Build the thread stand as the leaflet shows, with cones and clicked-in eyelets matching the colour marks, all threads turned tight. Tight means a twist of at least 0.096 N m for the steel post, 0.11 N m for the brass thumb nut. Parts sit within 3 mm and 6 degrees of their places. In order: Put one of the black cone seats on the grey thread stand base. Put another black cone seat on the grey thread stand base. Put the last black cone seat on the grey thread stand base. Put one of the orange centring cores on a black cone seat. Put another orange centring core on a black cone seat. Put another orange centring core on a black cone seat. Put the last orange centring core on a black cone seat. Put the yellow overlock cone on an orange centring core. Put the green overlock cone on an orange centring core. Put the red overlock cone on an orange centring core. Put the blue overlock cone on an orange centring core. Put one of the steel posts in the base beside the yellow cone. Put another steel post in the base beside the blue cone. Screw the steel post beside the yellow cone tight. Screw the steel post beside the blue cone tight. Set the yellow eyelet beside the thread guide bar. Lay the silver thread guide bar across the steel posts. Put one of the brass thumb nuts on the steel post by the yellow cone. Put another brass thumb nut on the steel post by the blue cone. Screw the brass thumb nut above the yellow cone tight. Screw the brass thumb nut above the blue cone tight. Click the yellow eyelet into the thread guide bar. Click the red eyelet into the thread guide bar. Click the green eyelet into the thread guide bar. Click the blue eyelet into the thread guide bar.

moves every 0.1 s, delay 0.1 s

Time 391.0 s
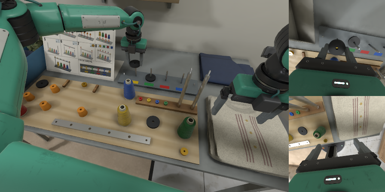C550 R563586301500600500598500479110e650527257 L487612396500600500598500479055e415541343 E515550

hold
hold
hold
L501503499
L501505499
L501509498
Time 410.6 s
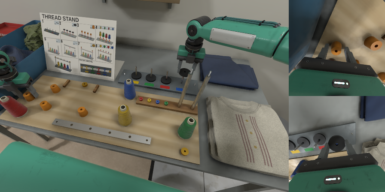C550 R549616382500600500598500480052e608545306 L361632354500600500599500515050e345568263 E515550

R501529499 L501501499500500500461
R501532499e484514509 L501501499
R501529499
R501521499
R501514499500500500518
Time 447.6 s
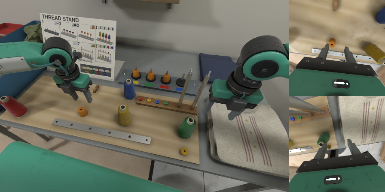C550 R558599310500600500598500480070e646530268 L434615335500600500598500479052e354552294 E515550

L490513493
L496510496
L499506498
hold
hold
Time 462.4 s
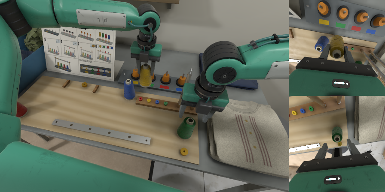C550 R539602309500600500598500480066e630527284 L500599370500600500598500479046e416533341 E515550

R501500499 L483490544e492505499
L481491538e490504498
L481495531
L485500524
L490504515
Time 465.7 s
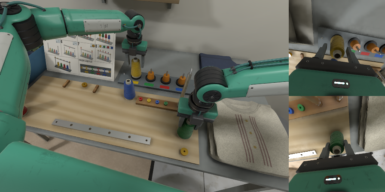C550 R539619310500600499598500480046e629536289 L487614396500600500598500479066e415543343 E515550

R499488501 L501486498
R494478507 L499475497e491489495
R488470514 L495469496
R482466523e470480517 L485472491500499500500
R478467530e463481521 L474480486500498500500
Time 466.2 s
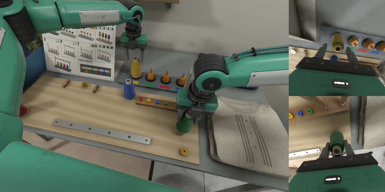C550 R535608315500600499598500480046e624529291 L485603394500600500598500480066e411537341 E515550

R476469534e463486522 L463489481500497500500
R476472536e461489522 L457495477500496500500
R477480540e458495524 L455499475500496500500
R478489544e455501526 L454499475499496500500
R479497546e454505526 L454499475499496501500
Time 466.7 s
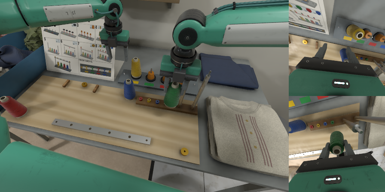C550 R522593336500600499598500480046e609525300 L464598383501600501599500486066e388536329 E515550

R481500548e453508525 L454499475500496501500
R483501549e452511523 L454499475500496500500
R485501549e451513521 L454499475499496500500
R488501550e449513519 L454499475499496501500
R491501551e446515518 L454499476500496501500
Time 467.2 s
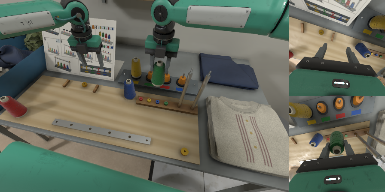C550 R511592363500600499598500480046e590530309 L438598370501600500600500494066e366542309 E515550

R494502548e445518516 L454499475500497500500
R496503543e445517512 L455499475500497500500
R498506534e449517509 L455499476499496501500
R500509525e455517506 L455498476499496501500
R502512515501500500500 L455498475500496500500
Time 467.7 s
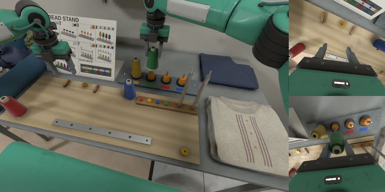C550 R507594386500600499598500480046e572538314 L412597357500600500600500501066e351554286 E515550

R502510507 L454499475500496500500
R502506501 L454499475500496501500
R502503499 L455499476500496501500
L455499476499496501500
L454499476499496500500
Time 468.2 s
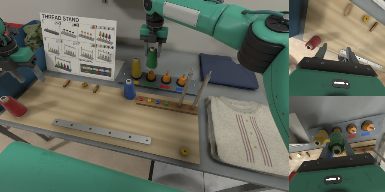C550 R508597390500600499598500480046e570540315 L389597345500600501600500507066e346565267 E515550

L458499477500497500500e498513463
L462501479500497501500e498501465
L470504483500497501500e499495472
L478507487e500494478
L487508493500499500500e500494486
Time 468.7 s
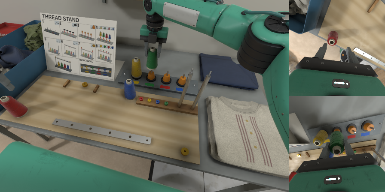C550 R508598390500600499598500480046e570540315 L365598333500600500599500514066e344570246 E515550

L494508496e500493493
L499506498e499492495
Le499492497
hold
hold
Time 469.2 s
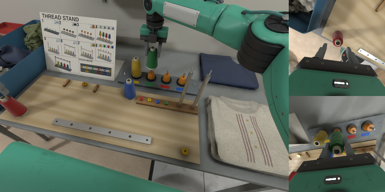C550 R508597390500600499598500480046e569540315 L362600332500600500599500515066e344566243 E515550

hold
L501500499
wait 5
L503499498
hold
hold
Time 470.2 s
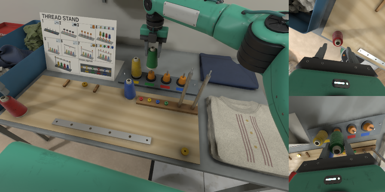C550 R508597390500600499598500480046e569540315 L362600331500600500599500515066e344566243 E515550

hold
R502503498
R502506498
R501508498
R501511498
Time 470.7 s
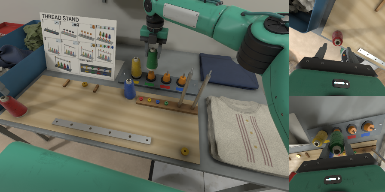C550 R508599390500600499598500480046e570541315 L362600331500600500599500515066e344566243 E515550

R501518498 L501500499
R502525498
R502527498e482515502
R502525498
R501519498
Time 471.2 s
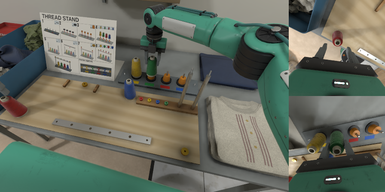C550 R508612390500600499598500480046e570547316 L362601331500600500599500515066e344566242 E515550

R501513498501500500520
R501506498
hold
hold
hold
hold
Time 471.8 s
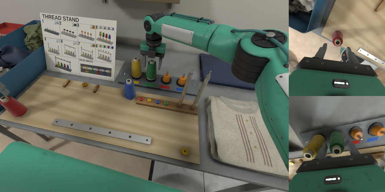C550 R508615391500600500598500480066e570549317 L362601331500600500599500515066e344566243 E515550

R501494498
R501485497
R499474495
R495468491
R487472481e482483498
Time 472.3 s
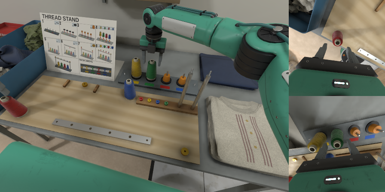C550 R506604389500600500598500480066e571544316 L362601331500600500599500515066e344566242 E515550

R478481470e483483498
R471488462e484488498
R467494459e480492499
R467497459e476494500
R470499462e474495500
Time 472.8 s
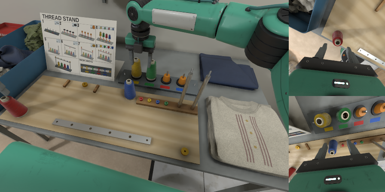C550 R490598370500600501598500480066e571535314 L362601331500600500599500515066e344566243 E515550

R476503469e475499500
R482506476e475503501
R489508484
R495509491
R499507496
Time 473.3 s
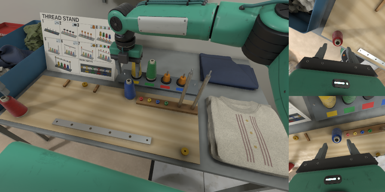C550 R481600359500600500598500480066e568533314 L362601332500600500599500515066e344566243 E515550

hold
hold
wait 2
R501507499 L502505500
R501514499 L502512501
R502522499 L502522502e500500499
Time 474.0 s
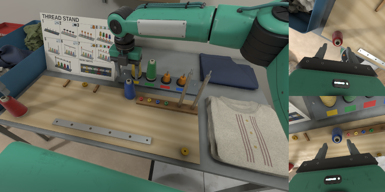C550 R481603359500600500598500480066e568536315 L362602332500600500599500515066e344566243 E515550

R502529499 L502528503e500503499
R502529499 L502528502
R502525499 L501524500
R501518498 L501517498
R501511498 L502510498
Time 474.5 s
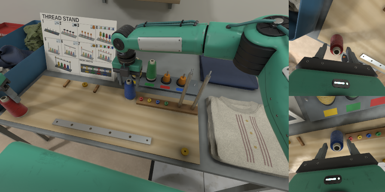C550 R481616359500600500598500480066e568542316 L362615333500600500599500515066e344566242 E515550

R501505499 L502505499
R501502499
hold
R502500498500500500473 L501499499500500500473
hold
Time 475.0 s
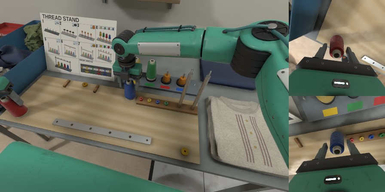C550 R481619359500600500598500480065e567544316 L362618333500600500599500515065e344566242 E515550

hold
hold
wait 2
R502493499500500500490e482498500 L502500499500500500490
R504485500e485494499
R512478502e493490498
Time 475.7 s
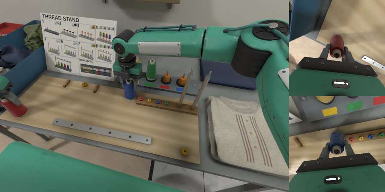C550 R481618359500600500598500480046e567543316 L362618333500600500599500515046e344566242 E515550

R522474505
R535475510
R546480513
R551482515e519494496
R552483516e517493495
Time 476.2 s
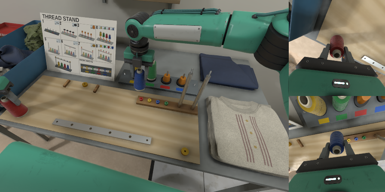C550 R499604364500600500598500480046e583536313 L363618333500600500599500515046e344566242 E515550

R551483515e515494495
R551484515e514496495
R552486516e513498495
R552489516e511500496
R550493515e508501497
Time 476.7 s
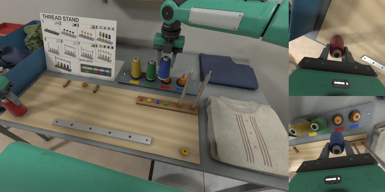C550 R524596373500600500598500480046e597533308 L362618333500600500599500515046e344566242 E515550

R546496513e506503498
R539501511e501505501
R530505508e497506503
R519508504e492504505
R510509502
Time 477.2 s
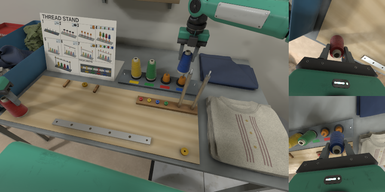C550 R546595381500600500598500480046e607535305 L362618333500600500599500515046e344566242 E515550

R504506500
hold
R500501498
hold
hold
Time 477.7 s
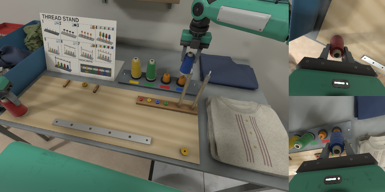C550 R549598382500600500598500480046e608536304 L362618333500600500599500515046e344566242 E515550

R501500499
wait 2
R501503499
R501505500
R501508500
R501511499
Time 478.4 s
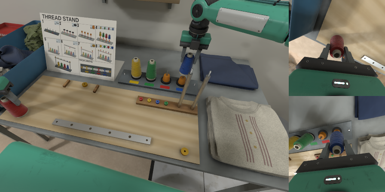C550 R549600382500600500598500480046e608537305 L362618333500600500599500515046e344566242 E515550

R501518498
R501524498
R501527499
R501525499e486509508
R501519498
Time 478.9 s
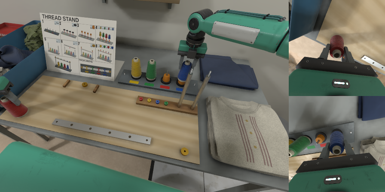C550 R549611382500600500598500480046e608543306 L362618333500600500599500515046e344566242 E515550

R501511498500501501520
R501506499
R501502499500500500500
hold
hold
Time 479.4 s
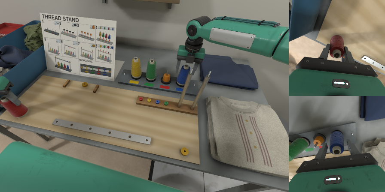C550 R549615382500600499598500479066e608545306 L362618333500600500599500515046e344566242 E515550

hold
R501495499 L502493499
R502487499 L506486500
R503476497 L516480504500502500500
R506469494 L528477508500503500500
R513472488 L540481512500504500500e499497527
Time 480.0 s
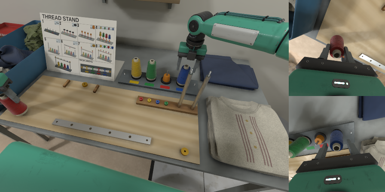C550 R549607382500600500598500479066e609540305 L367612335500600500599500513046e344565246 E515550

R522480481e510484491 L549486514500506500500e500497534
R532490474e521487484 L553489515500506500500e501494539
R539496468e527492480 L554490515500505500500
R542500465500500500500e529495477 L554490515500505500500
R541499466 L552489515500505499500
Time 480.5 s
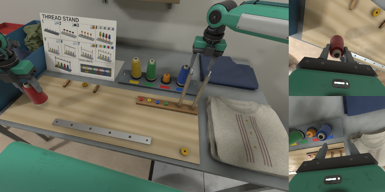C550 R563600371500600500598500479066e623536295 L391605342499600500600501504046e345562264 E515550

R540500466 L552490515500505499500
R540500466 L552491515500505500500
R541500466e523498472 L553491516501505500500
R541500466e521497471 L553490516501504499500
R538500467e518498472 L552489515500504499500
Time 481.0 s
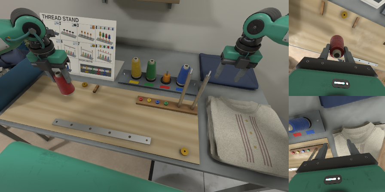C550 R585599353500600500598500479066e643536275 L419600351499600500600501495046e353556291 E515550

R534500471 L552490515500504500500
R529501476 L553491515500503500500e527487537
R523501480 L553491515500503499500
R516501486 L552490516501503499500
R510500491 L552490515501503500500
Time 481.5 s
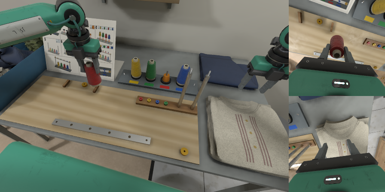C550 R602599338500600500598500479066e654538256 L447594361500600500599500488046e370548316 E515550

R505500495 L552490515500503500500
R502501498 L552490515500503500500
L552491515e536494523
L552491515501502499500e537492520
L552490515
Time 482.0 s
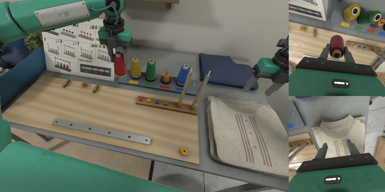C550 R604599336500600500598500479066e655539254 L479588371500600500599500483046e399541337 E515550

L552490515501502500500
L552491515
L553493515500501500500
L552495515
L550499515501501499500
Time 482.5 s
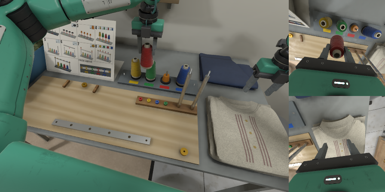C550 R604599336500600500598500479066e654539254 L507583380499600499598500480046e428538345 E515550

L545509513
L536519511e527508503
L525525508e517512503
L515525504e506515503
L507520502500500500500
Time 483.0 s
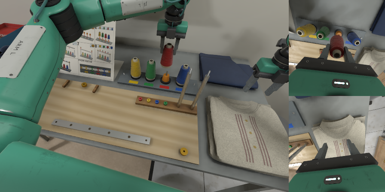C550 R604599336500600500598500479066e654539254 L527591386500600500598500479046e446543347 E515550

L503513500
L502507499
L501503499
hold
hold
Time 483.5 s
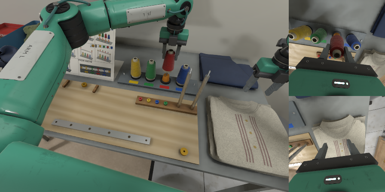C550 R604599336500600500598500479066e654539254 L528596387500600500598500479046e447544348 E515550

hold
hold
hold
L500500499
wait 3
L501503499
L500506498
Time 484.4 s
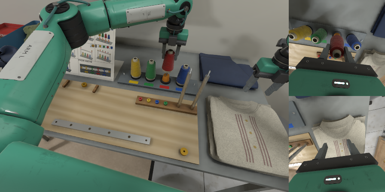C550 R604599336500600500598500479066e654539254 L528596387500600500598500479046e446544348 E515550

L500508498
L501510499
L501517499
L501524499
L501526499
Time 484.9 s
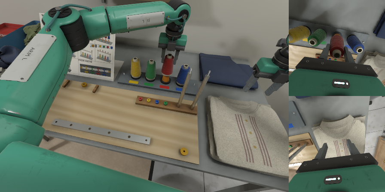C550 R604599336500600500598500479066e654539254 L528605387500600500598500479046e446549348 E515550

L500524499
L500518499
L501511499500500500520
L501505499
L501502499
